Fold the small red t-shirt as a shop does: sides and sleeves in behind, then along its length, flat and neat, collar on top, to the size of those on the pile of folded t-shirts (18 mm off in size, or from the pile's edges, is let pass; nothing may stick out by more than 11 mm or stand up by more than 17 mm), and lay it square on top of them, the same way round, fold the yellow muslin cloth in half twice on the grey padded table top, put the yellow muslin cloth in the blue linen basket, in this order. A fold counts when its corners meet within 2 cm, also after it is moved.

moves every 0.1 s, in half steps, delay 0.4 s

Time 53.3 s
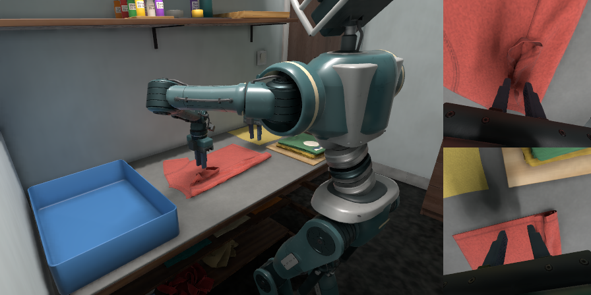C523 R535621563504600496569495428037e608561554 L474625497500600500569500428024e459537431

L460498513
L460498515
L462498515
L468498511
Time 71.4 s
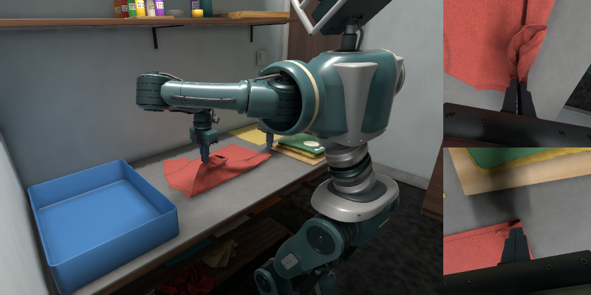C523 R550625546500600500569500428000e625564555 L479612484500600500570500428004e457531417

R500486500500500500505 L508482492
R500486500 L508482492
R500486500500500500505 L508482492
R500486500 L506482492
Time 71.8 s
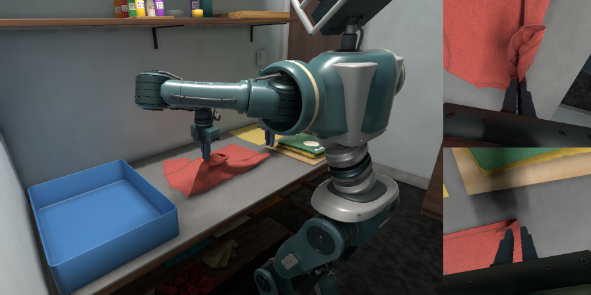C523 R550622546500600500569500428014e625563555 L481609482500600500570500428004e457530415

R498486500500500500505 L506482492
R498486500 L508482492
R500486500500500500505 L509482494
R500486500 L508482492
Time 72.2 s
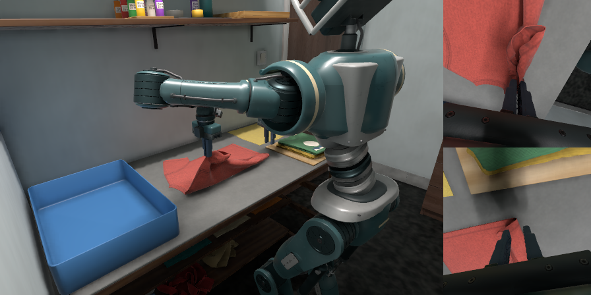C523 R550619546500600500569500428024e625561555 L483605481500600500570500428004e457529413

R500488500 L506484492
L505490497
R500498500
L500500500
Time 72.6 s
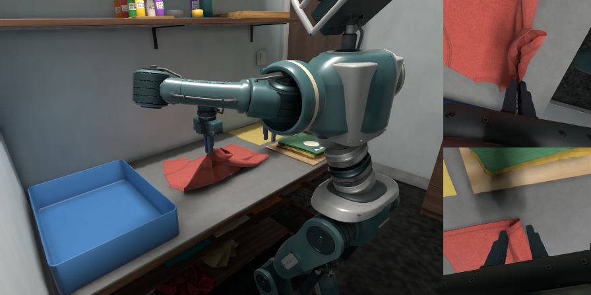C523 R550616546500600500569500428034e625560556 L484601479500600500570500428004e458528411

hold
hold
hold
hold
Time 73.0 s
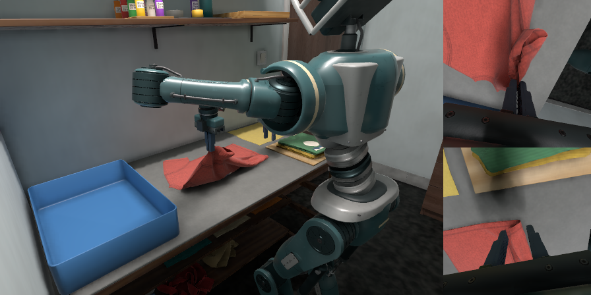C523 R550615546500600500569500428034e625559556 L486598478500600500570500428004e458527410

hold
L502502498
L505508493500502500500
L509516486e500502492
L511520483e500504490
L511520483e500504492
L512520483
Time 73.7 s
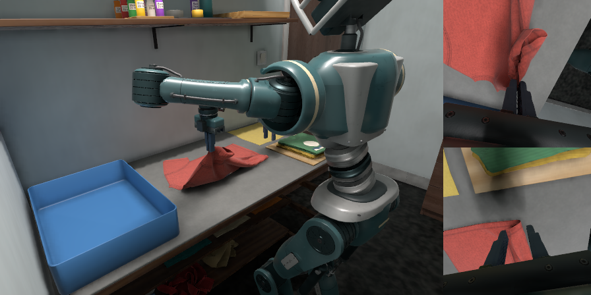C523 R550615546500600500569500428034e625559556 L486599478500600500570500428004e458527410

L512518483
L512520481
L510520481
L511520483
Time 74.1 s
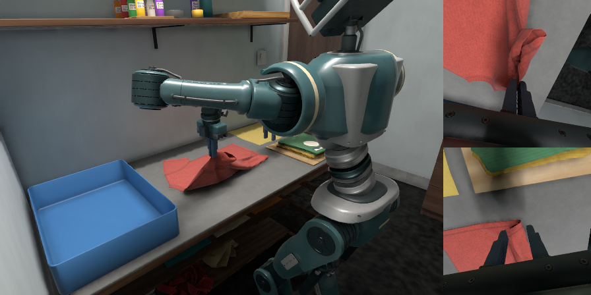C523 R550615545500600500570500428034e625560556 L488603474500600500569500428004e458528408

L511518485
L509518486
L509518486
L509518486
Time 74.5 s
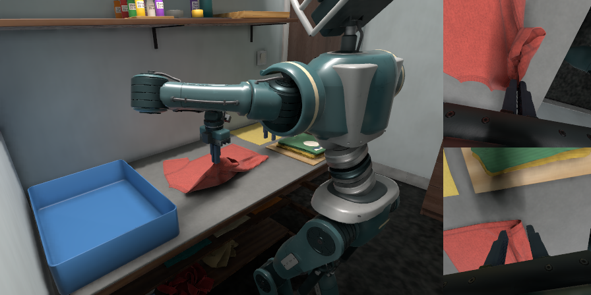C523 R550615546500600500569500428034e625560556 L490607470500600500569500428004e458530406

L511518485
L509518488
L509518486
L511518485
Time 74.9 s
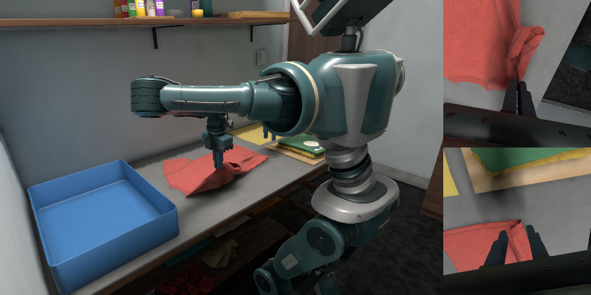C523 R550615546500600500569500428034e625560556 L493612467500600500569500428004e458532405

L511518485
L509520486
L509518488
L506510492
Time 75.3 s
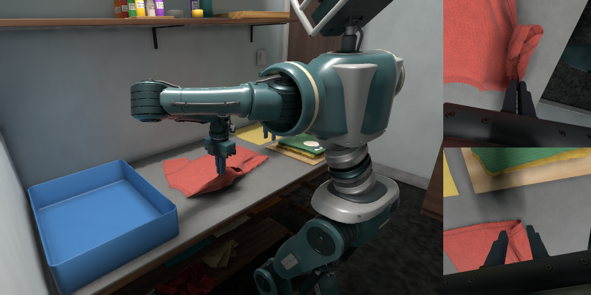C523 R550615546500600500569500428034e625560556 L495616464500600500569500428004e458534404

L502502498500500498500
hold
hold
hold
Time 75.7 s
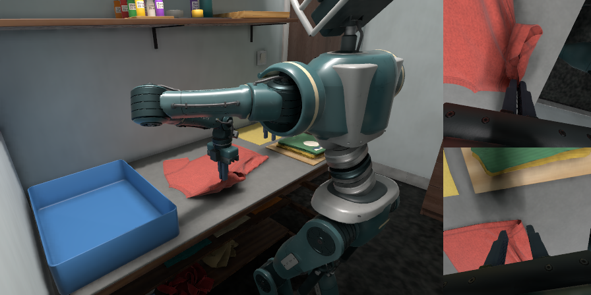C523 R550615546500600500569500428034e625560556 L497619461500600500569500428004e458536403

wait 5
R488508501
R478516501
R473520500
R473518500
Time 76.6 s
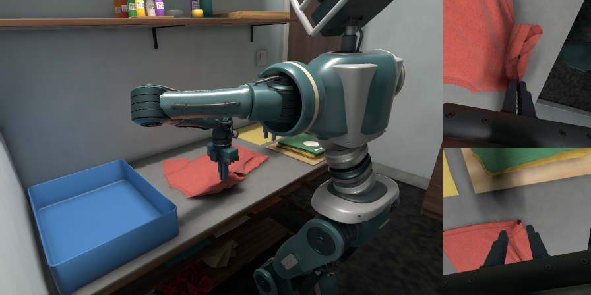C523 R550615546500600500569500428034e625560556 L497620461501600500569499428004e458536403

R473518500
R473518500
R475518499
R475518498
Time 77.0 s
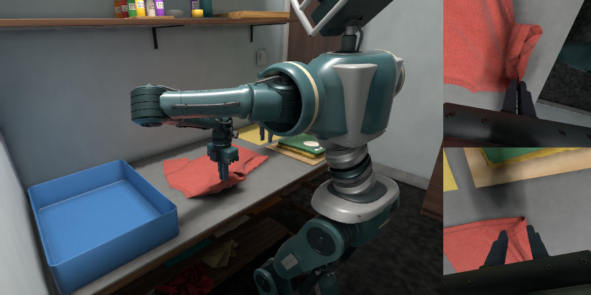C523 R546618546500600500569500428034e621561556 L497620461501600500569499428004e458536403

R473518498
R475518499
R485510499
R496502501
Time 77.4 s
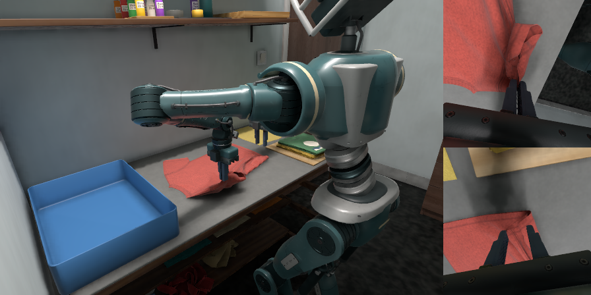C523 R540622546500600500569500428034e615563554 L497620461501600500569499428004e458536403

hold
hold
R494508499
R487516499
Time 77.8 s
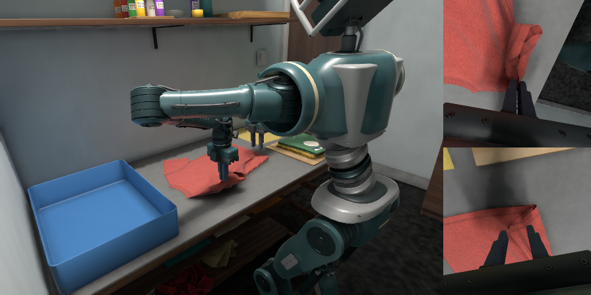C523 R536625545500600500569500428034e611565553 L497620461501600500569499428004e458536403

R487520499
R488518501
R487520499
R487520499
R492516500
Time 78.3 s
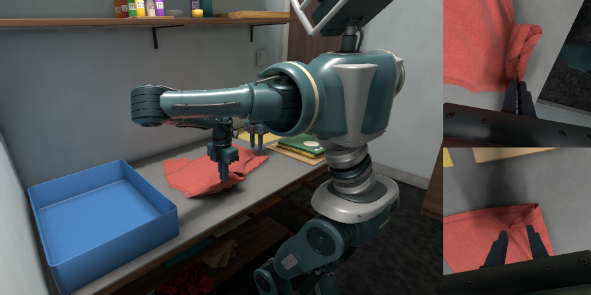C523 R534626545500600500569500428034e609565552 L497620461501600500569499428004e458536403

R498514498
R500514500
R500514500
R500514500
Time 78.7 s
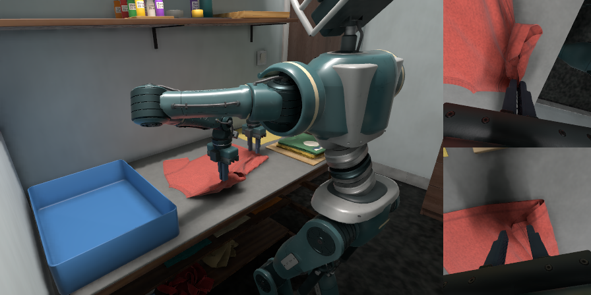C523 R531631545500600500569500428034e606567551 L497620461501600500569499428004e458536403

R502514500
R502514500
R500512500
R500508500
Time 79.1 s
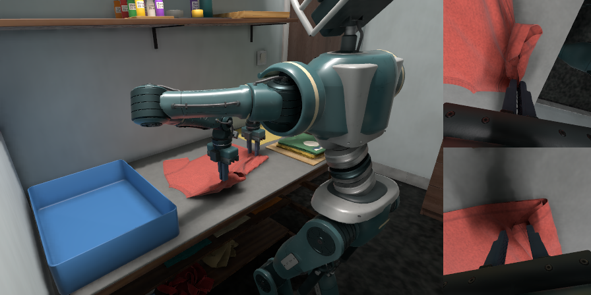C523 R531634545500600500569500428034e606569550 L497620461501600500569499428004e458536403

hold
hold
hold
R498500500500500500496
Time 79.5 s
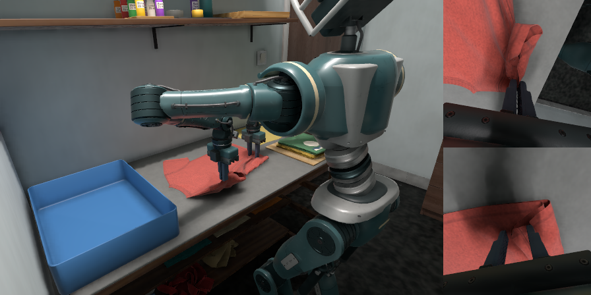C523 R531637545500600500569500428034e606570549 L497620461501600500569499428004e458536403

R500500500
hold
hold
R500500500500500500496
hold
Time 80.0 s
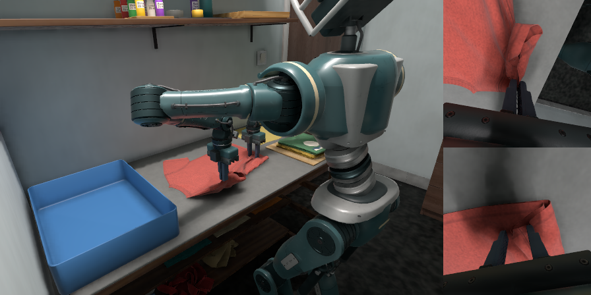C523 R531637545500600500569500428032e606570549 L497620461501600500569499428004e458536403

R502500500500500500496
R502500498
hold
hold
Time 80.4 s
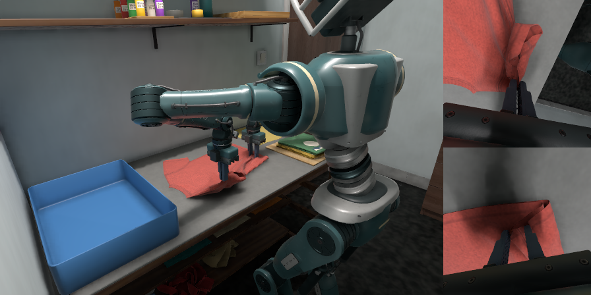C523 R531637545500600500569500428026e606570549 L497620461501600500569499428004e458536403

R500500500500500500496
hold
R502500500
hold
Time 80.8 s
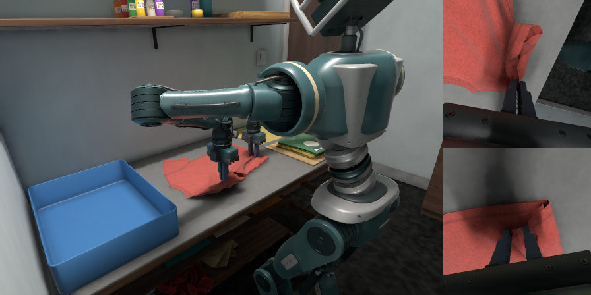C523 R531637545500600500569500428022e606570549 L497620461501600500569499428004e458536403

hold
R500500500500500500495
R500500498
hold
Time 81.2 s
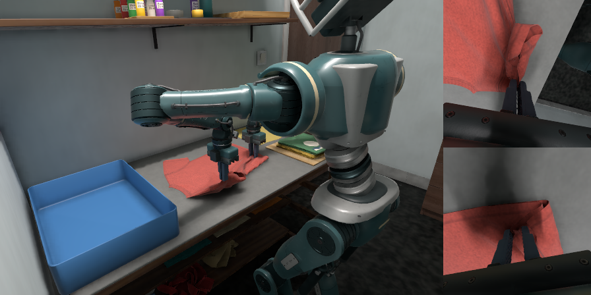C523 R531637545500600500569500428018e606570549 L497620461501600500569499428004e458536403

hold
R502500500500500500496
hold
R502500500
hold
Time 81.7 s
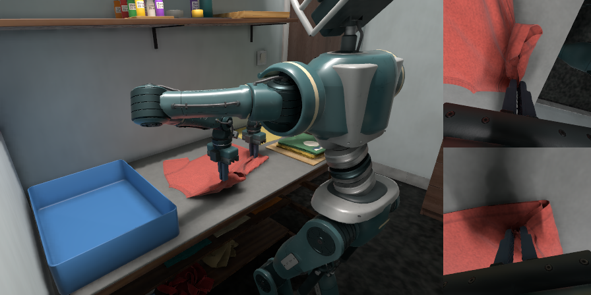C523 R531637544500600500569500428013e606570549 L497620461501600500569499428004e458536403

hold
R500500500500500500495
hold
hold
R500500498
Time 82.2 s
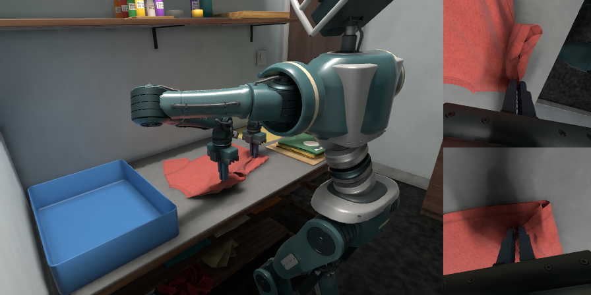C523 R532637544500600500569500428008e606570550 L497620461501600500569499428004e458536403

hold
hold
hold
hold
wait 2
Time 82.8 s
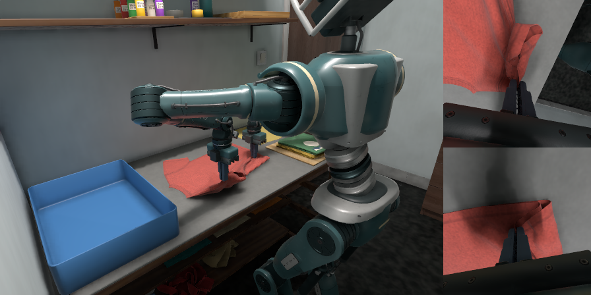C523 R532637544500600500569500428003e606570550 L497620461501600500569499428004e458536403

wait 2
R506492501
R513482501 L500500500500500502500
R515478503
R515480501500498500500
R515482501 L500502498
R515482501
R520484499 L498498500
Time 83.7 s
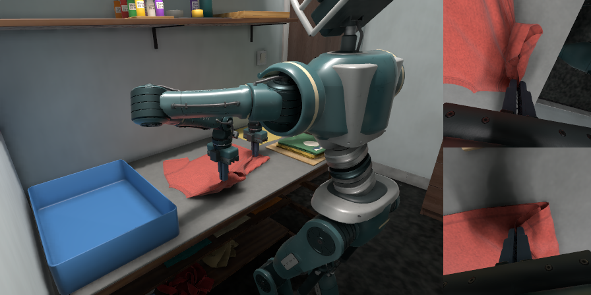C523 R534634544500600500569500428003e608569550 L497620461500600500569500428004e458536403

R528486496 L497498503
R529490493 L497498503
R529490493 L497498503
R529490493 L497496503
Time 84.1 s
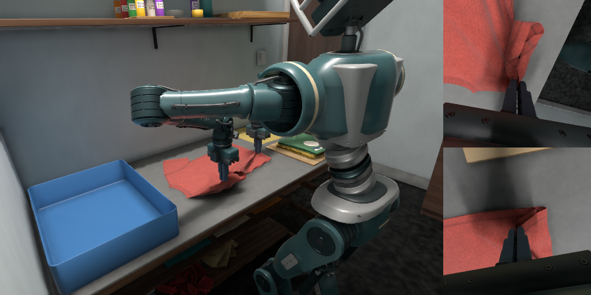C523 R537630544500600500570500429003e611567552 L497620460500600500569500428004e458536403

R529490493 L497496503
R531490493 L497498503
R529492493 L497498503
R525498494 L497498503
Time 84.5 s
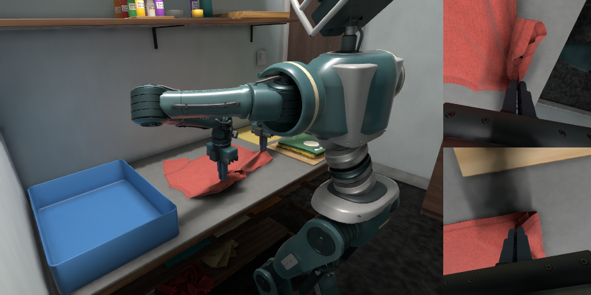C523 R543628543500600500570500429003e617566553 L496619461500600500569500428004e458536403

R521504493 L497498503
R521508491 L497498503
R521508491 L497498503
R521508491 L497498503
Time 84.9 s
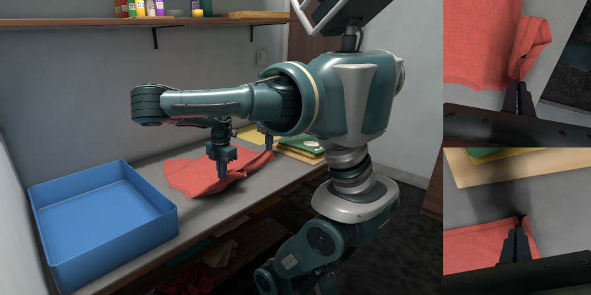C523 R550626541500600500570500429003e624565554 L495619462500600500569500428004e458536403

R521508491 L497498503
R519508492 L496498501
R517508494 L496498501e500494502
R511504495 Le500494502
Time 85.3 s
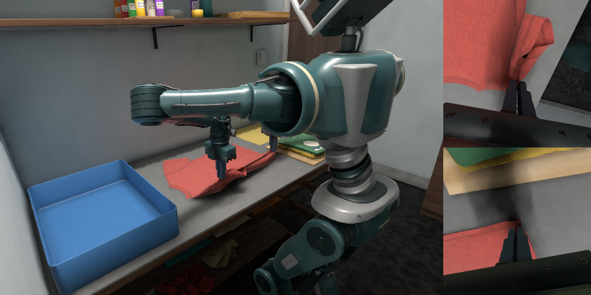C523 R554628540500600500570500429003e628565554 L494618462500600500569500428004e458536403

hold
hold
hold
hold
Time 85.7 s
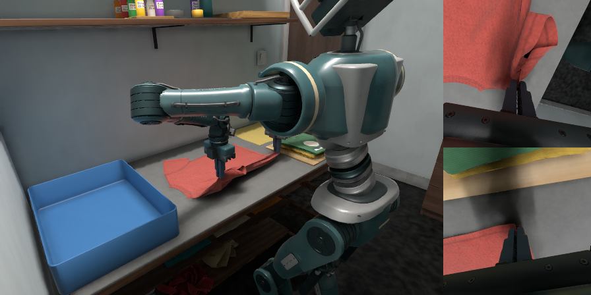C523 R558629538500600500570500429003e632566554 L494618463500600500569500428004e458535403

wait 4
R497498503497500497500 L495500507497498497500
R495496505494500493500 L491498514492498494500
R492494508492502494500 L488498517490500492500
R494494508492502494500 L488500517492500492500
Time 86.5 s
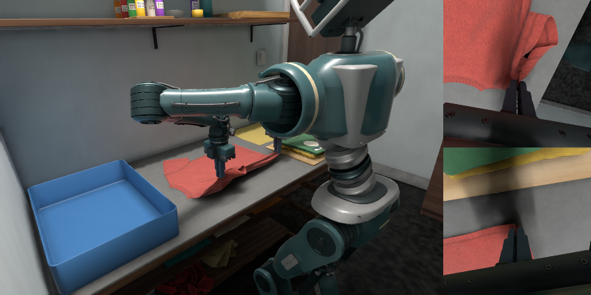C523 R558629538500600500570500429003e632566554 L494618463500600500569500428004e458535403

R494492508494500493500 L489500517492500492500
R492494508494500493500 L489500517490500492500
R490496510494500493500 L488502517490500492500
R489498513492500492500 L484504518490500490500
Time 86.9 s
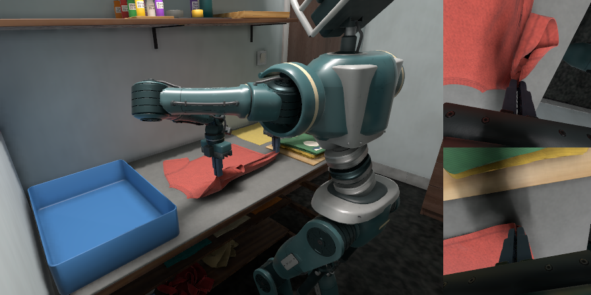C523 R557628539504600495569494428003e630566554 L492618466505600495570493429004e457534406

R487498515492500492500 L482504519490500490500
R485498516492500492500 L482506520490500490500
R485498516492500492500 L482506519490500490500
R487498515492500492500 L482506519490500490500
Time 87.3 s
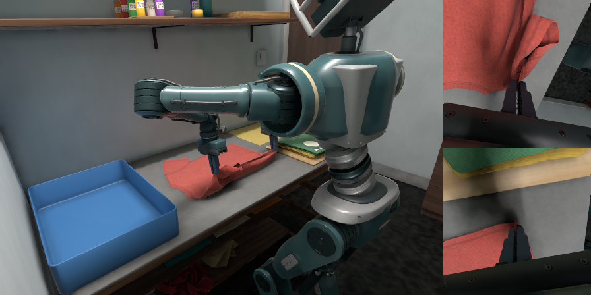C523 R555627541509599491569487429003e626565554 L489618470512599488569483429004e457534412

R487502515490500492500 L482512519490500490500
R487506515490500490500 L483518516490500490500
R485510516491500490500 L483520516490500490500
R485510516492500492500 L484520518490500490500
